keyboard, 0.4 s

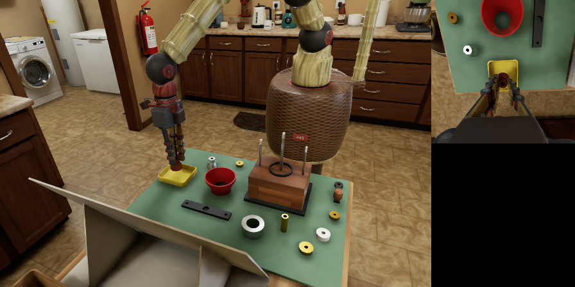R -152 471 725, 0 100 0, -42 0 -91, 19. Camera 1399, -3 51 86, 100 5 0

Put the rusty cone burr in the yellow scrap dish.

> f26 s1 z15
